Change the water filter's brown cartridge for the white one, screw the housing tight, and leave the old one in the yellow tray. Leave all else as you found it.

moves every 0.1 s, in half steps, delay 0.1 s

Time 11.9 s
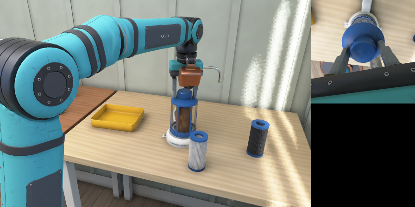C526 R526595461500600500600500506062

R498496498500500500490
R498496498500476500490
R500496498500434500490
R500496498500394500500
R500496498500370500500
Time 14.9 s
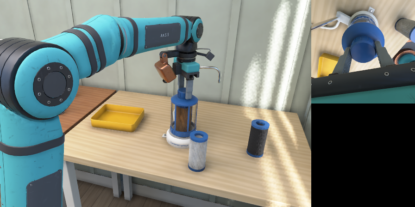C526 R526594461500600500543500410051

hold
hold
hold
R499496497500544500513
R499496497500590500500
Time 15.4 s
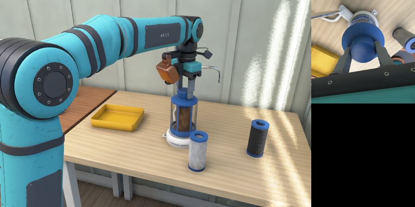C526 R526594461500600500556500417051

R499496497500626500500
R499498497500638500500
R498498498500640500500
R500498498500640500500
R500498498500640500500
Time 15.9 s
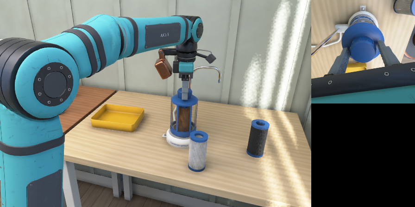C526 R526594461500600500480500402064

R499498498500640500500
R499498498502640499500
R499496499501640499500
R499496497501640498500
R499496497500640500500
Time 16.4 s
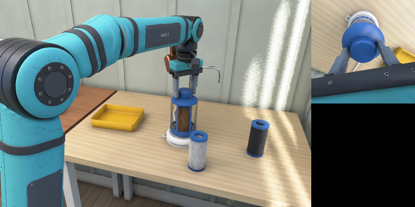C526 R526594461500600500407500464064

R500498498502640500500
R500498498502640500500
R500498498500640500500
R499498498500640500500
R499498498500640500500
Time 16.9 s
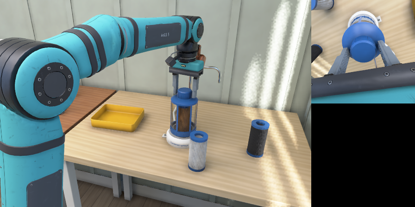C526 R526594461500600500420500560064

R499498499500640500500
R498496499500640500500
R499498497500640500500
R498498498500642500500
R500498498500642500500
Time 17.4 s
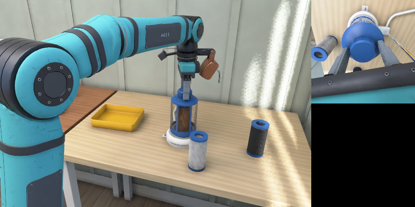C526 R526594461500600500508500600064

R499496498498640501500
R499498498498640501500
R499498498500640500500
R498498499500632500500
R499496497500596500500
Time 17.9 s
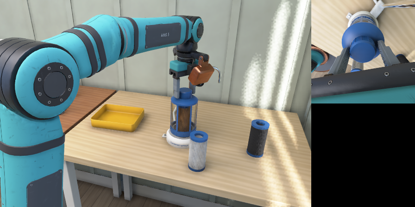C526 R526594461500600500584500555064

hold
R500498498
hold
hold
R498498498500500500500
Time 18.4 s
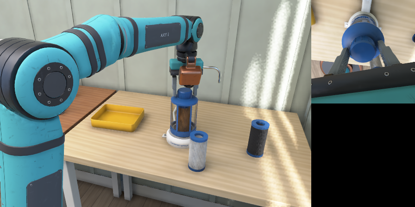C526 R526594461500600500600500506064

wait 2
R500496498500500500460
R500496498500500500460
R500498498500500500460
R500498498500500500490
R500498498500476500490
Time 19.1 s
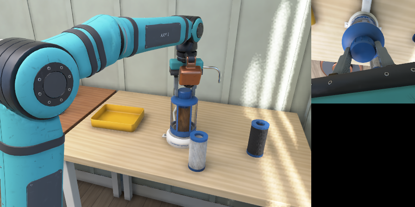C526 R526594461500600500600500506051

R498498498500434500490
R498498498500394500500
R498498498500370500500
R499498497500362500500
R499498497500360500500
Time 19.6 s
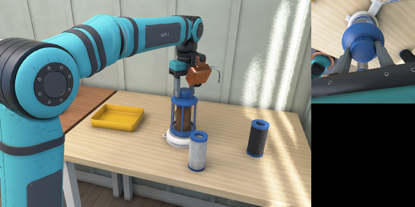C526 R526594461500600500586500551051

R500498497500360500500
R499498498500360500500
R499498498500360500500
R500498498500360500500
R500498498500360500500
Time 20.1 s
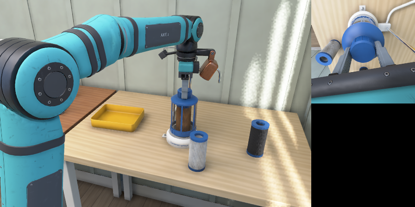C526 R526593461500600500502500600051

R498498498500360500500
R499496497500360500500
R499496497500360500500
R500496497500360500500
R499496498500358500500
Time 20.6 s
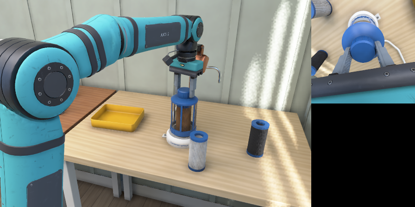C526 R526593461500600500417500555051

R499496498500358500500
R500496498500360500500
R498496498500360500500
R499496498500360500500
R499496497500360500500
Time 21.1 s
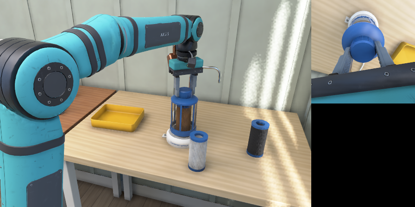C526 R526593461500600500409500459051

R500496497500360500500
R500496497500360500500
R499496498500360500500
R499496498500360500500
R500496498500360500500
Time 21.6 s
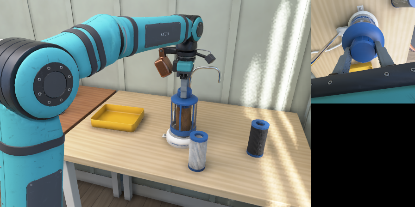C526 R526593461500600500486500401051

R498496498500384500500
R499496498500426500500
hold
hold
hold
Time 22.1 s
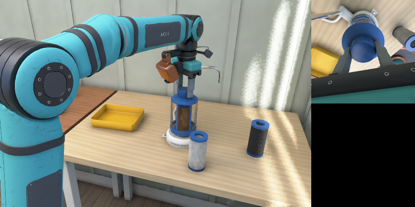C526 R526593461500600500555500416051

hold
R499498497500544500512
R499498497500588500500
R499498497500624500500
R499498497500636500500
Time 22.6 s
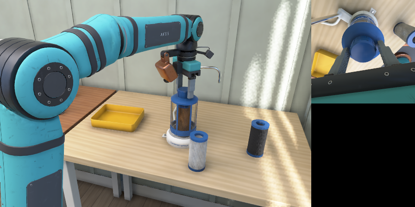C526 R526593461500600500538500408063

R500498498500640500500
R500496498500640500500
R500498498500640500500
R499498498502640499500
R499498498502640499500
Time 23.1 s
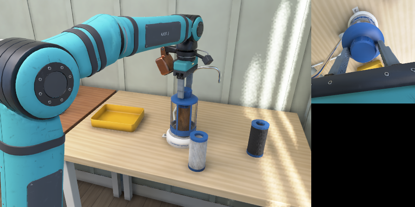C526 R526593461500600500444500417063

R499496499501640499500
R499496497500640500500
R499498497500640500500
R498498498500640500500
R498498498500640500500
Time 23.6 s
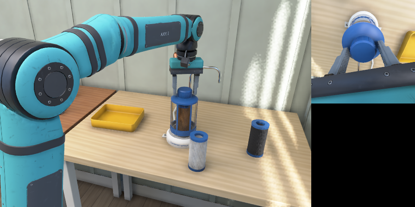C526 R526593461500600500400500504063

R500498498502640500500
R499498498502642499500
R499496498500642500500
R499496499500640500500
R499498497500640500500
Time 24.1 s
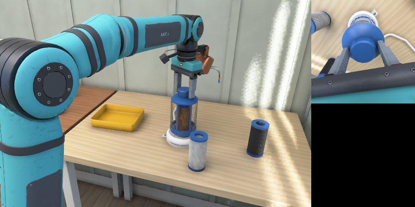C526 R526593461500600500450499587063

R499498497498640499500
R500498498500640500500
R500498498500640500500
R499498498500640500500
R499496498500640500500
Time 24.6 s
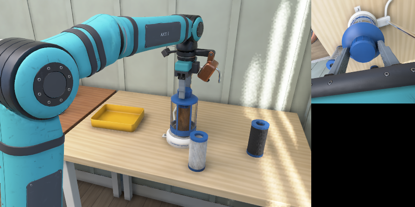C526 R526593461500600500547500588063

R499496498500640500500
R498498499500634500500
R499498497500596500500
hold
hold
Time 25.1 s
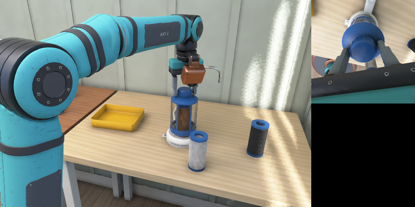C526 R526593461500600500599500514063

hold
R500498498500502500500
hold
hold
hold
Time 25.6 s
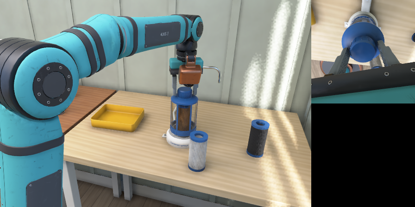C526 R526593461500600500600500505063

R498496498500500500460
R498496498500500500460
R498498498500500500460
R498498498500500500490
R498498498500476500490
